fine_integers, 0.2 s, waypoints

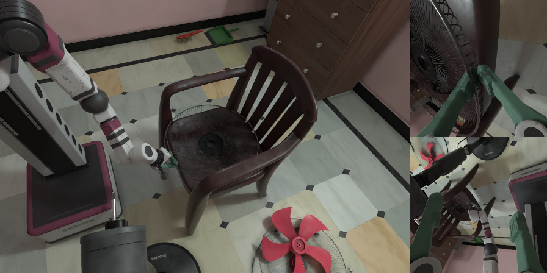R 526 53 933, -9 40 -91, -68 -69 -24, 100. L 206 497 453, -7 54 -84, 24 -81 -54, 1. Camera 696 385 1379, -51 27 -82, 39 92 6
52644,5261,93273,-25824,9961,3324,10000,20588,49662,45293,-25430,-3415,-69,88

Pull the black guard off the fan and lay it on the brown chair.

52668,5269,93254,-25824,9964,3327,10000,20502,49727,45287,-25425,-3398,-6,0
